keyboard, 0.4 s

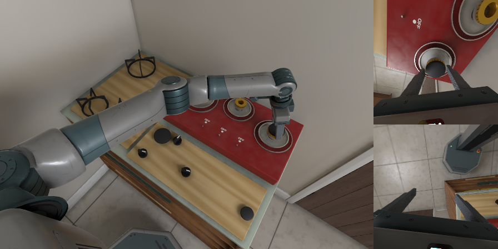R 267 531 -160, 0 100 0, -64 0 77, 128. L 371 694 450, 29 96 -2, 9 0 100, 72. Base. Camera 827, 0 83 56, 100 0 0

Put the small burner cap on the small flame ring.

L> a23 r29 s47
